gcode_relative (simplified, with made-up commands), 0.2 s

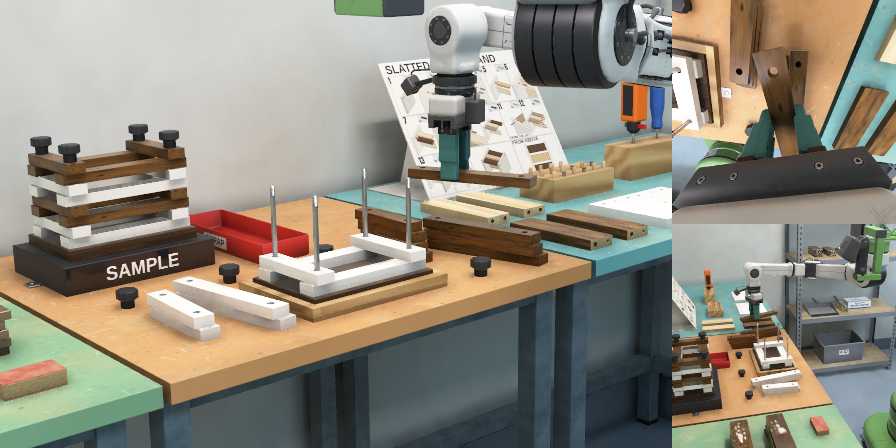R 834 -225 939, 0 0 -100, 46 -89 0, 29. Base. Camera -577 856 1280, 83 -50 -23, -52 -85 -3

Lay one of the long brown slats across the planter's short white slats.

G91 G1 X-9.1 Y21.3 Z28.6 A0.0 B0.1 C8.0 S0.0
